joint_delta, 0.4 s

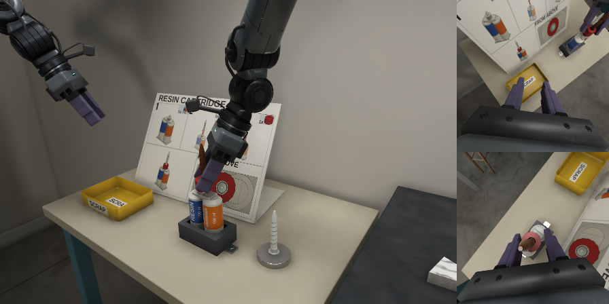R joints 70 3 -125 58 -41 29 -163, 412 17 947, -37 34 -86, 68 73 0, 45. L joints -5 77 -32 117 -33 -13 -122, 371 329 1051, 35 -35 -87, -70 -71 0, 36. Torso joints 678. Base. Camera -12 -398 1234, 73 59 -36, 62 -79 -4

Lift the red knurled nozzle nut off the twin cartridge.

R411677656710587197797500 L500501500500500500500500 B500500500
